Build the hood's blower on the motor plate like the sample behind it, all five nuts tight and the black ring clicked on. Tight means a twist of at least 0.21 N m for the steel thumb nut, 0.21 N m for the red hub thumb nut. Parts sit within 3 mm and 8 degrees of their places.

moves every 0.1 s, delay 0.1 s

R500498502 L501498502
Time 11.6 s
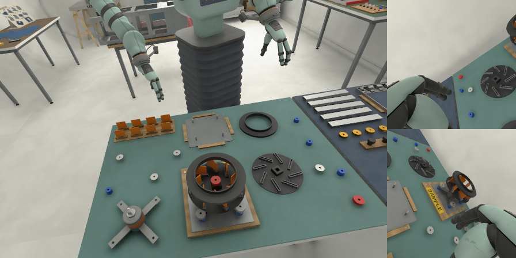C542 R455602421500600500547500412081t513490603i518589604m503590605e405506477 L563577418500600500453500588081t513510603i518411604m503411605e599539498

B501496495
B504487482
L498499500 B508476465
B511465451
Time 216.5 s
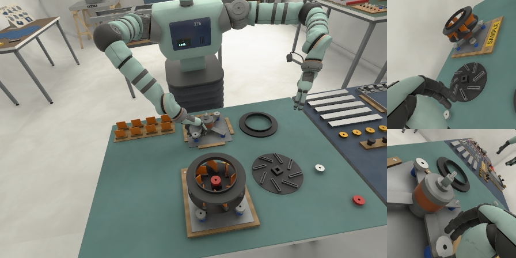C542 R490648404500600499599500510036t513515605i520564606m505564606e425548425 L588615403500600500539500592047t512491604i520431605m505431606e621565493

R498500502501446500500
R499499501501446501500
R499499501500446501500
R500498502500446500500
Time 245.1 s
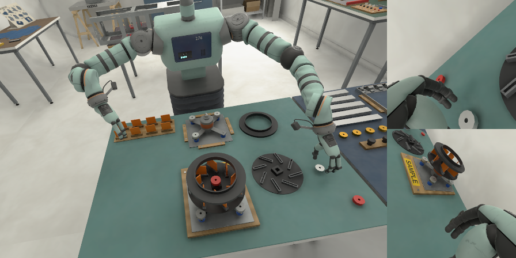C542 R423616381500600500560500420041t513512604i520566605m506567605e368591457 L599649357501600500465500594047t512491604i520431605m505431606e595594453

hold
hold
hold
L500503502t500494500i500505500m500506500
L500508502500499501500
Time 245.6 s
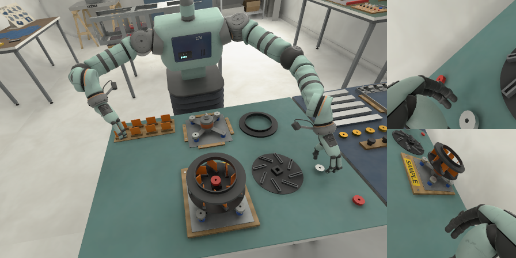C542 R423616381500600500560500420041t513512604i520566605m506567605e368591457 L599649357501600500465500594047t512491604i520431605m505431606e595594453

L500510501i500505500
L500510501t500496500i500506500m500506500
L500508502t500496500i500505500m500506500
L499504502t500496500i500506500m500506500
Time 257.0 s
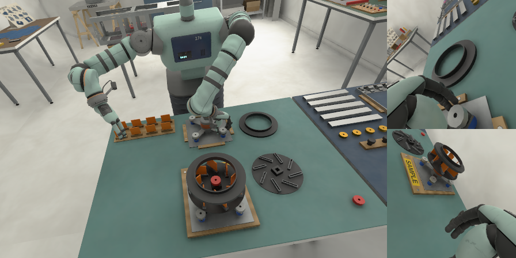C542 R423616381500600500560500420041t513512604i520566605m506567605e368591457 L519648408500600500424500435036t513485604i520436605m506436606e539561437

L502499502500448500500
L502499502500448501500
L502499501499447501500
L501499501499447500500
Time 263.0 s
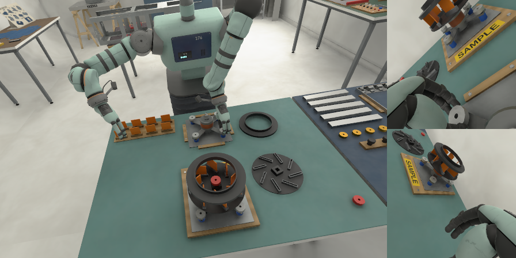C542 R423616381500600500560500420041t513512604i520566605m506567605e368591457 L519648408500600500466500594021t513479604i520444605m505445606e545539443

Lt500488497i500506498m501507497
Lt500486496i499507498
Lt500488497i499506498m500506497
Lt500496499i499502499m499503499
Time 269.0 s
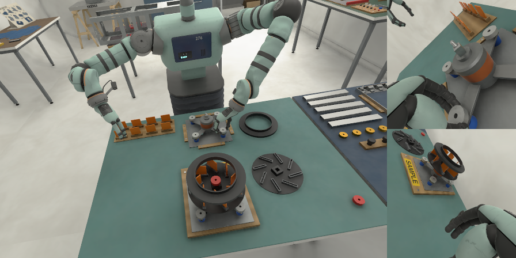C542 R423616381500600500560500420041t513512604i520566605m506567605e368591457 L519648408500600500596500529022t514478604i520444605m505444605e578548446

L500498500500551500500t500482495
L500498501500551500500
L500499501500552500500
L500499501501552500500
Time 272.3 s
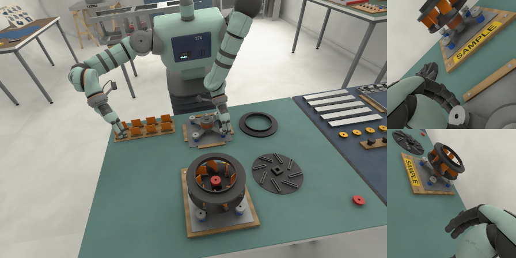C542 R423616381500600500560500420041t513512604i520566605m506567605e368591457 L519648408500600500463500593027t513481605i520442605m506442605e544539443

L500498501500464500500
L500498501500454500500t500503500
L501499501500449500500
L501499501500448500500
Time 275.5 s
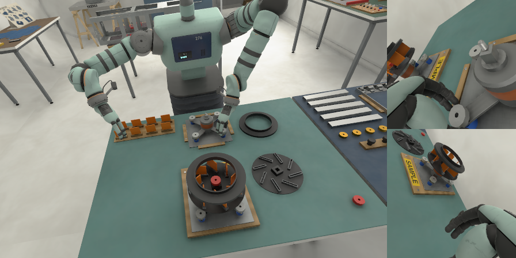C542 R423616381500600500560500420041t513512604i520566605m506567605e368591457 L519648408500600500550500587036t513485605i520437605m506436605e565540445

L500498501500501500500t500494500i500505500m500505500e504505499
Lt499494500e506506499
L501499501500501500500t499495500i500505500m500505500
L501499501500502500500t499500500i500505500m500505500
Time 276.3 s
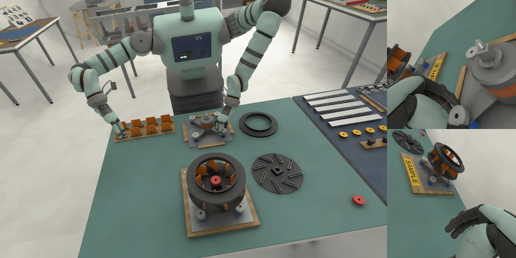C542 R423616381500600500560500420041t513512604i520566605m506567605e368591457 L519648408500600500558500582025t513480605i520443606m506443606e568542445

L500499502500529500500t501486496i499506498
L499498501500539500500t501488497i499508498
L500498501500546500500t501487497m500507498
L501498501500550500500t501484496i499508498
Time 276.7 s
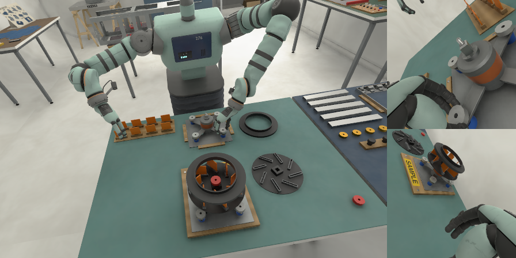C542 R423616381500600500560500420041t513512604i520566605m506567605e368591457 L519648408500600500589500545022t513478604i520443605m505444605e576547446

L501498502500551500500t501482495i499509498m500507498
L501499502500551500500t501481494m500508497
L501499502501552500500i499510497
L501498502501552500500t501483495
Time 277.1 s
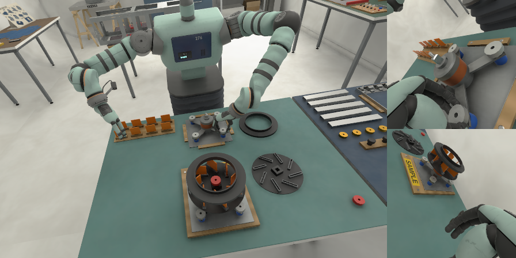C542 R423616381500600500560500420041t513512604i520566605m506567605e368591458 L519648408500600499595499470021t513477604i520443605m504444605e579558443

L501499502501551500500
L501499502500552500500
L501498502500552500500
L501498502500551500500
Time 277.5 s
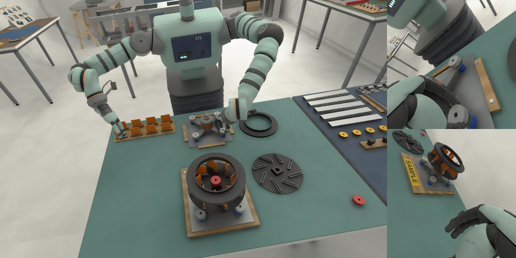C542 R423616381500600500560500420041t513512604i520566605m506567605e368591457 L519648408500600500546500411021t512477604i520443605m504444605e564565437

L502499502500552500500t500489497i499507498m501506498
L502499502500552500500
L501498502500552499500t501487496i499507498
L502498502500552499500t501488497
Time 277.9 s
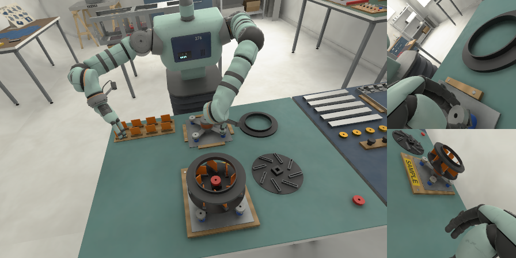C542 R423616381500600500560500420041t513512604i520566605m506567605e368591457 L519648408500600500469500405022t511478604i520444605m505444605e547566435

L502499502500551500500t502487497
L502499501500551500500t502486497
L502498501499552500500t502484495i499507498m500507497
L502498501499552500500t503481495i499508498
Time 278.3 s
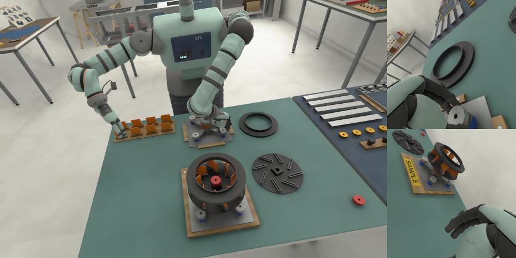C542 R423616381500600500560500420041t513512604i520566605m506567605e368591457 L519648408500600500411501455022t511479604i520444605m505444605e538559437

L501498501500551500500t503480494m500508497
L501498501500551500500
L502498500500551500500
L502498500500551500500
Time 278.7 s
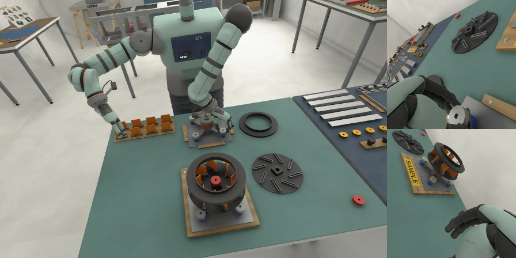C542 R423616381500600500560500420041t513512604i520566605m506567605e368591457 L519648408501600500405501532021t512479604i520444605m506445605e537549440

L502498500500551501500
L501498501500549501500
L501498501500540501500
L501498501500528500500
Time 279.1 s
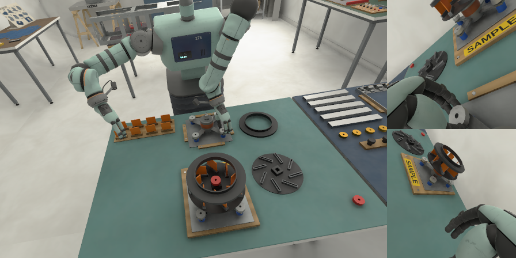C542 R423616381500600500560500420041t513512604i520566605m506567605e368591457 L519648408500600500452501588021t512478604i520444605m506445605e541541443

L501498501500515500500
hold
Lt501487496i499506498m500504498
hold
Lt501490498i499504499m500503499
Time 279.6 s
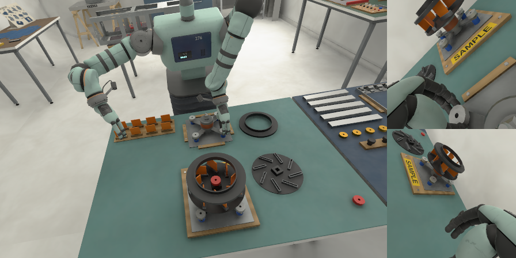C542 R423616381500600500560500420041t513512604i520566605m506567605e368591457 L519648408500600500470500595022t513478604i520444605m506445605e545539443

Lt500496500i500502500m500502500
Lt500501500i500499500m500500501
L501499501500499500500t500501500i500499500m500499500
L501499501500497500500t500501500i500498500m500498500
L501499502500494500500t500502500i500498500m500497499
L501498502500489500500t500505500i500494500m500494500
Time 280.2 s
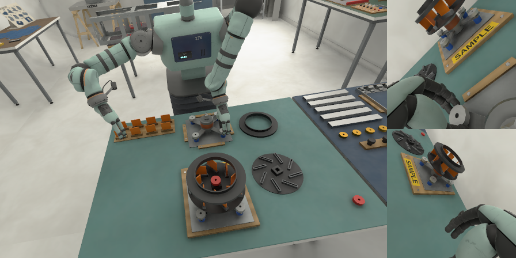C542 R423616381500600500560500420041t513512604i520566605m506567605e368591457 L519648408500600500468500595026t513481605i520442605m506443605e544539443

L501498501500477500500i500495500m500494500
L500499500500464500500
L500499501500454500500t500501500
L501499501499449500500
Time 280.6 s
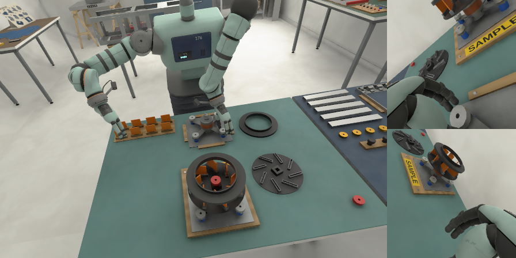C542 R423616381500600500560500420041t513512604i520566605m506567605e368591457 L519648408500600500438500578035t513485605i520437605m506437605e540541443

L501499502500447500500
L501499502500447500500
L501499501500447500500
L501499501500447500500
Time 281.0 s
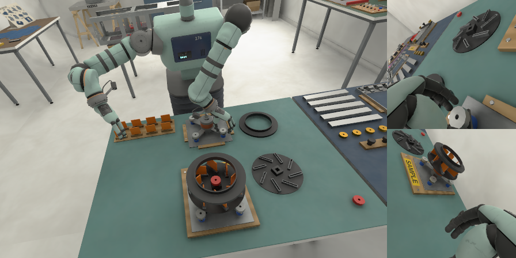C542 R423616381500600500560500420041t513512604i520566605m506567605e368591457 L519648408500600500400500510036t513485605i520437605m506436605e536550440

L501498502500447500500
L501498501500447500500
L501499501500447500500
L501499501500447500500
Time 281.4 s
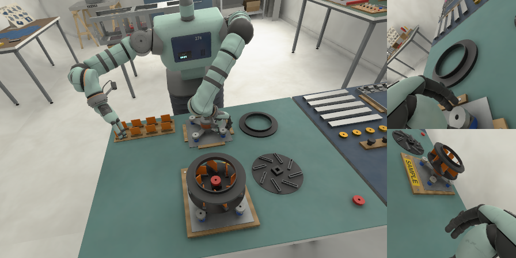C542 R423616381500600500560500420041t513512604i520566605m506567605e368591457 L519648408501600500425500434036t513485605i520437605m506436605e538560437

L501499501500447500500
L502499502499447501500
L502499502499447501500
L502499502500447500500
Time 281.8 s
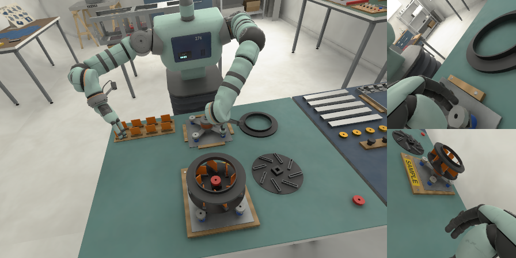C542 R423616381500600500560500420041t513512604i520566605m506567605e368591457 L519648408500600500497500400036t513485605i520437605m506436605e551566435

L501499501500447500500
L501498501499447501500
L501498502499446501500e543490513
L501499502499446501500
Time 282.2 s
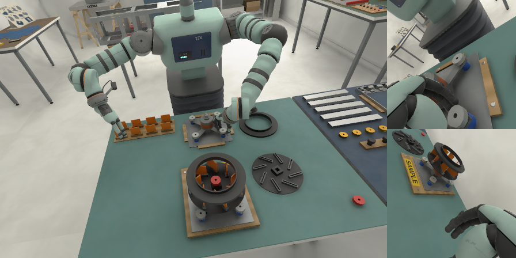C542 R423616381500600500560500420041t513512604i520566605m506567605e368591458 L519648408501600501570500429036t513485605i520437605m506436605e570566439

L500499502499447500500
L500498502499447501500
L500498502499446501500
L499498502500447501500
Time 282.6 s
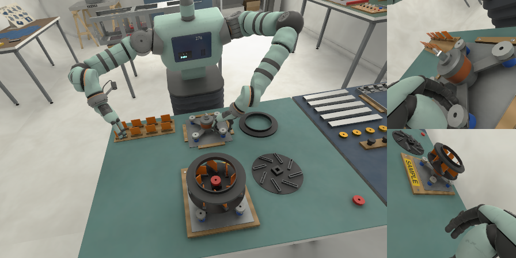C542 R423616381500600500560500420041t513512604i520566605m506567605e368591458 L519648408500600501600500503036t513485605i520436605m506436605e583558445

L499497502500447500500
L499498501499446500500e453469496
L500498500499446500500e462483496
L502499501499448499500e474499494
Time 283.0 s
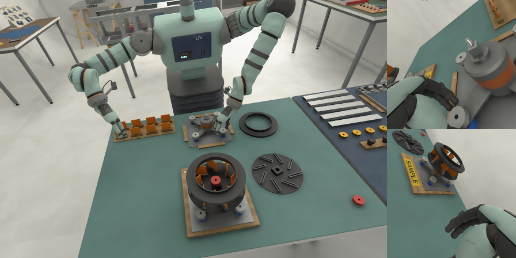C542 R423616381500600500560500420041t513512604i520566605m506567605e368591457 L518648408499600500566501575036t513485605i520436605m506436605e569542445

L503499503500459498500e488508494
L502499504500472499500e494509495
L500500502500485500500e495508496
L499498501
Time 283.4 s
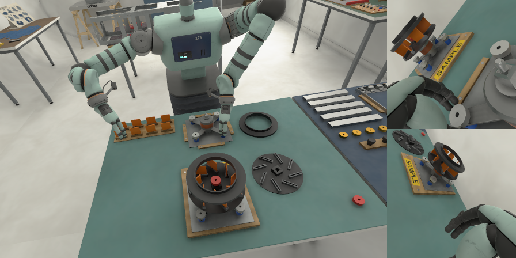C542 R423616381500600500560500420041t513512604i520566605m506567605e368591457 L519648408500600500509500600036t513485605i520436605m506436605e563544443

hold
hold
Lt500496500i500503500m500503500e503504499
L500499501t500494500i500505500m500505500
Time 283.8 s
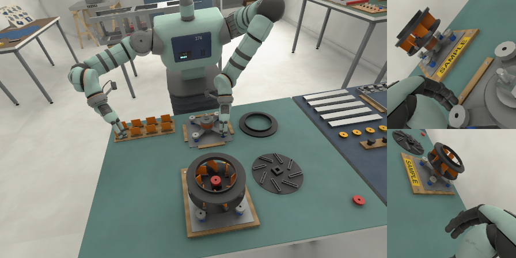C542 R423616381500600500560500420041t513512604i520566605m506567605e368591457 L519648408500600500505500600036t513485605i520436605m506436605e563544443

L500499501500501500500t500494500m500505500e503504499
L500499501500502500500t500495500i500505500m500505500e503505499
L501499501500504500500t500495500i500505500m500505500
L501498501500507500500t500500499i500505500m500505500
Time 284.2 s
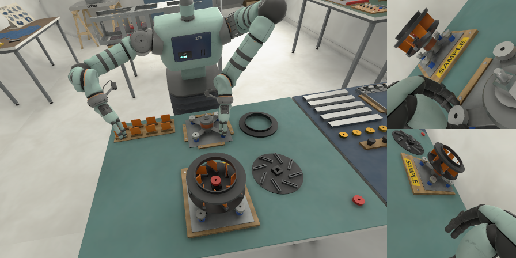C542 R423616381500600500560500420041t513512604i520566605m506567605e368591457 L519648408500600500507500600026t513480605i520441605m506441605e564545443

L501498501500511500500t500498500i500501500m500501500
L501499501500518500500t500491498i499503499m499504498
L501499501500529500500t501483496i499506498m499507497
L501499501500539501500t501479493i499508497m499509496e521501506
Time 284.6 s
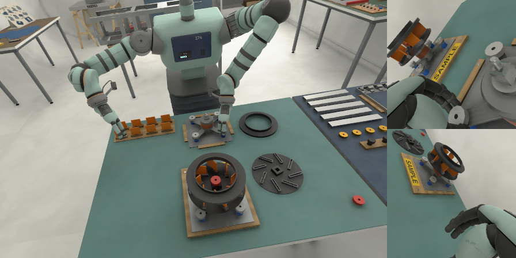C542 R423616381500600500560500420041t513512604i520566605m506567605e368591457 L519648408500600500524500597024t514480605i520444605m506443606e569546443

L501498501500546501500
L501498500500550500500t500480494i499508498m500509497
L501498500500552500500
L500498500500552500500t499481494
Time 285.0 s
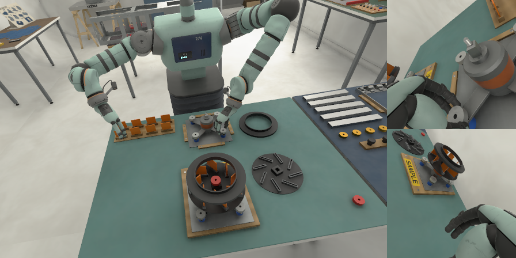C542 R423615381500600500560500420041t513512604i520566605m506567605e368591457 L519648408500600500579500562021t514478604i520445605m505444605e576547446

L500499500500552500500t499480494
L500498500500552500500
L500498500500551500500
L500499500500551500500
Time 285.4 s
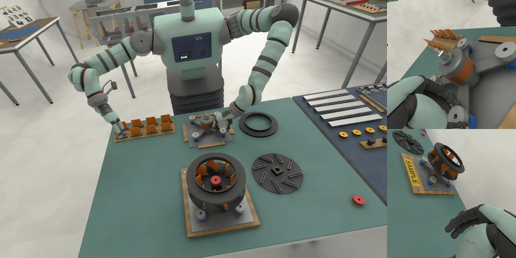C542 R423616381500600500560500420041t513512604i520566605m506567605e368591457 L519648408500600500599500488021t514478605i521445605m505444605e575553443

L500499501500552500500
L499499501500552500500t498481494
L499499501500552500500
L499498501500552500500
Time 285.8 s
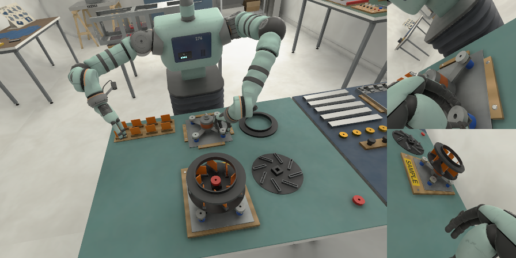C542 R423616381500600500560500420041t513512604i520566605m506567605e368591457 L519648408500600500562500422021t514477605i521445605m505444605e563561437

L499498501500552500500
L499499502500551499500
L499499502500551499500e469503502
L499498502500550500500
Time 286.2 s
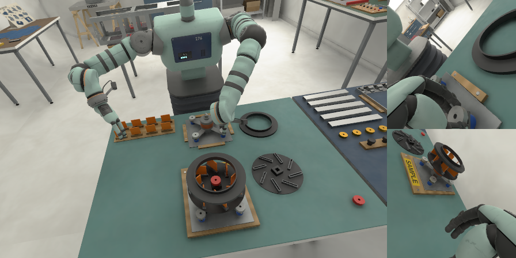C542 R423616381500600500560500420041t513512604i520566605m506567605e368591457 L519648408500600500490500401021t514477605i521445605m505443606e547564436

L499498503500541500500
L500499503500530500500
L500498503500516500500
L500498503t498481494m500510496e499502500
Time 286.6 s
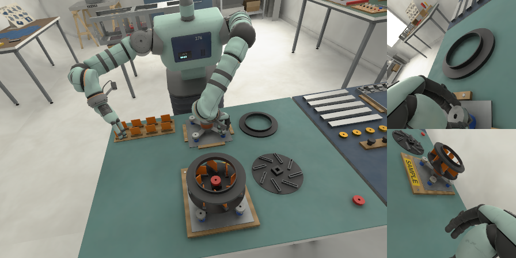C542 R423616381500600500560500420041t513512604i520566605m506567605e368591457 L519648408500600501434500425021t514477605i521445605m505444606e539561437

L500499503499501500500e500504499
Le499502500
hold
L500498503500501500500t498477492i498510497m500511495
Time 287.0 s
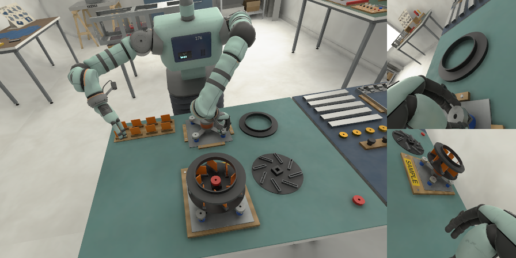C542 R423616381500600500560500420041t513512604i520566605m506567605e368591458 L519648408500600500431500428021t513478605i521445605m505444605e539561437

L500498502500507500500t500470487i497513495m500515493
L500499503500515500500t500469486i497514495
L500498503500527500500t501468486i498515495m499517493e499496501
L500498503500537500500m499516493
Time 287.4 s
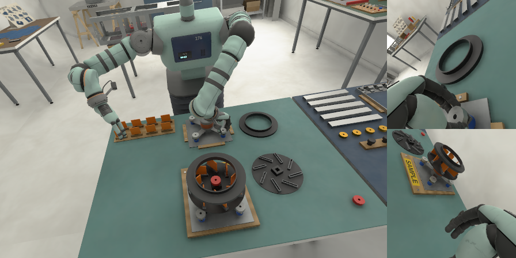C542 R423616381500600500560500420041t513512604i520566605m506567605e368591458 L519648408500600500423500436020t513477605i520445605m506444605e538560437

L501498503500542500500
L501498503500542500500
L501498503500536500500
L501499503500527500500
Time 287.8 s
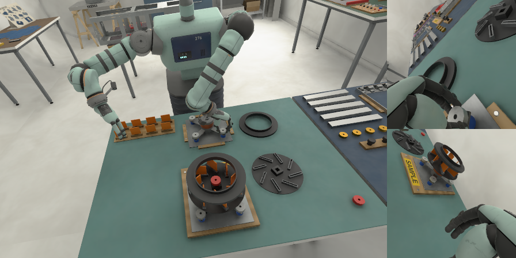C542 R423616381500600500560500420041t513512604i520566605m506567605e368591458 L519648408500600500401500489020t514477605i521446605m505444605e538554438

L501499502500516500500
Lt497468486
hold
hold
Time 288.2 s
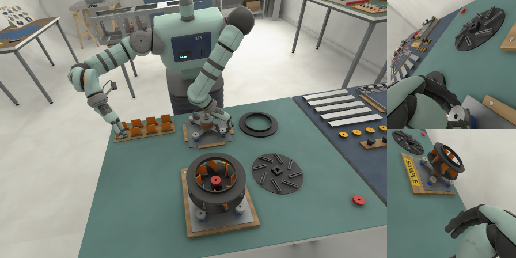C542 R423616381500600500560500420041t513512604i520566605m506567605e368591457 L519648408500600500401500515019t516477605i521446605m505445605e538551439

L501498502500507500500
L502498502500515500500t495468486m500514494
L502499502500520500500
L501498502500523500500
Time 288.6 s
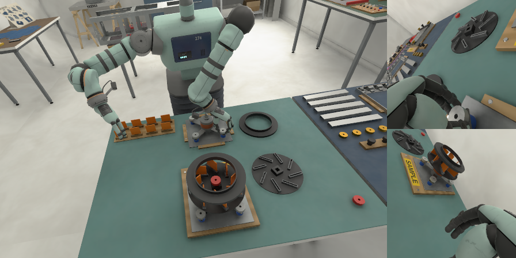C542 R423616381500600500560500420041t513512604i520566605m506567605e368591457 L519648408500600500403500525019t516478605i521446605m505445605e538549440

L501498501500525500500
L501499501500524500500
L501499501500515500500t493468485
hold
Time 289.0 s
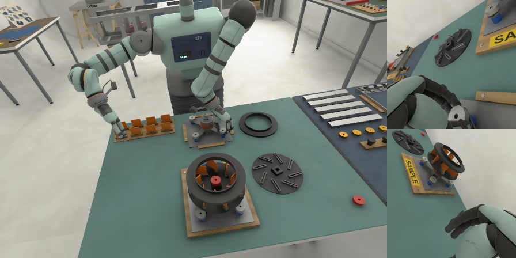C542 R423616381500600500560500420041t513512604i520566605m506567605e368591457 L519648408500600500417500556020t518478605i521445605m506445605e540545441

hold
L501498501500508500500t491468485
L501498501500515500500
L501499501500516500500
